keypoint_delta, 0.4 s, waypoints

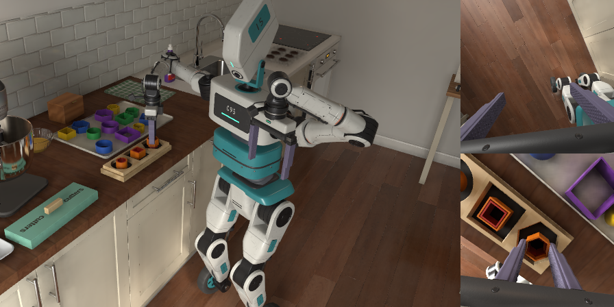R -262 955 1752, 0 100 0, -3 0 100, 44. L 172 707 1182, 0 100 0, -66 0 75, 128. Base. Camera 1017, 4 50 87, 100 -8 0

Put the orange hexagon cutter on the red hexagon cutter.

R500510500500500509500500491
